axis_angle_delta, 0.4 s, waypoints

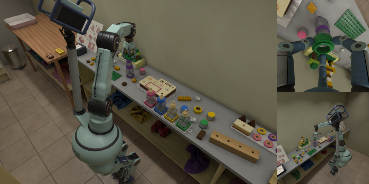R 413 289 218, 3 16 -99, -28 95 15, 46, tips 0 -31 146, 29 15 146, -26 14 146. Base. Camera -339 -765 1001, 46 59 -67, 76 -65 -5

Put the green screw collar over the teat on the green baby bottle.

position: 0.0 0.0 0.0; gripper: 3.1; thumb: 0.1 1.1 -0.4; index: -1.2 -1.1 -0.5; middle: 0.6 -0.5 -0.2
base: 0.2 -3.3 -0.1
